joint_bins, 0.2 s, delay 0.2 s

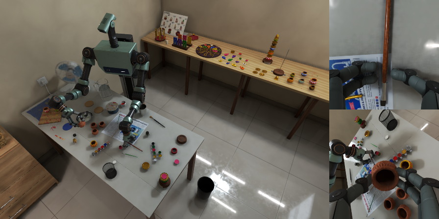R joints 35 10 83 57 -102 79, 604 -135 240, 14 73 -67, 50 -64 -58, 37, tips 0 -27 145, 12 28 146, -12 27 146. L joints 29 -3 64 -2 -93 160, 569 215 -1, 0 0 -100, 93 -37 0, 20, tips 0 19 129, 12 -18 130, -12 -18 130. Torso joints 725. Base. Camera 1398 754 1377, -67 -18 -72, -22 97 -3

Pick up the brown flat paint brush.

128 128 128 128 128 128 45 128 128 128 128 128 128 128 128 128 128 128 128 128 128 128 31 128 131 128 128 130 128 128 124 128 128 128 128 128
